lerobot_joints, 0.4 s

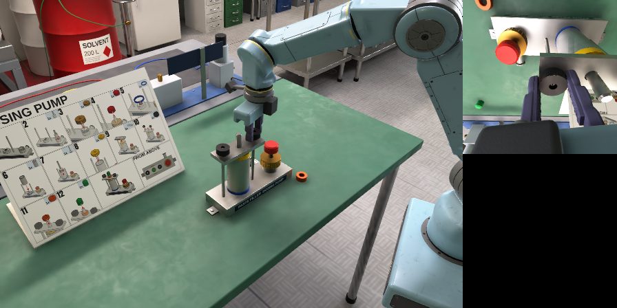R joints -28 28 -28 93 -6 74 162, 566 84 177, -1 0 -100, 9 100 0, 30. Torso joints 516. Base. Camera 241 816 693, 38 -71 -59, -88 -48 0
{"j1.pos": -28.4, "j2.pos": 28.2, "j3.pos": -27.6, "j4.pos": 93.3, "j5.pos": -6.0, "j6.pos": 73.5, "j7.pos": 161.6, "grip.pos": 41, "t1.pos": 515.8, "forward.pos": 0.0, "left.pos": 0.0, "turn_left.pos": 0.0}

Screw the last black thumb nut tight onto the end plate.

{"j1.pos": -32.0, "j2.pos": 28.6, "j3.pos": -32.6, "j4.pos": 94.1, "j5.pos": -3.5, "j6.pos": 73.4, "j7.pos": 169.2, "grip.pos": 27, "t1.pos": 515.8, "forward.pos": 0.0, "left.pos": -0.1, "turn_left.pos": 0.0}
